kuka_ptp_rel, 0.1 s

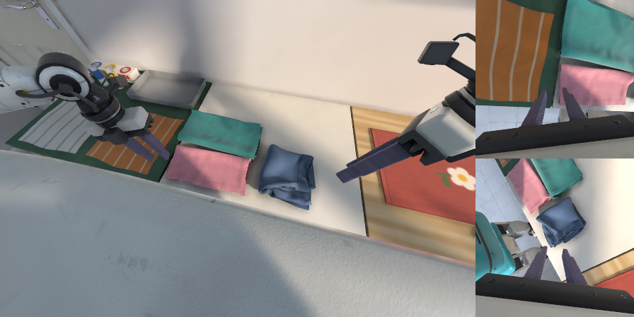R joints 124 61 -115 125 -60 74 8, 334 -179 971, -9 29 -95, 75 -61 -26, 39. L joints 35 89 -43 132 -90 77 59, 315 318 856, 3 -17 -98, 29 -94 18, 41. Torso joints 325. Base. Head 14 60. Camera 134 17 1276, 48 12 -87, 25 -97 0

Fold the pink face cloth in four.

R: PTP_REL {A1 0.58, A2 -0.12, A3 -0.40, A4 -0.09, A5 0.35, A6 -0.02, A7 -0.14}
L: PTP_REL {A1 9.53, A2 -1.04, A3 -9.10, A4 0.06, A5 0.06, A6 0.54, A7 0.12}
SET_torso({t1 -1.5})
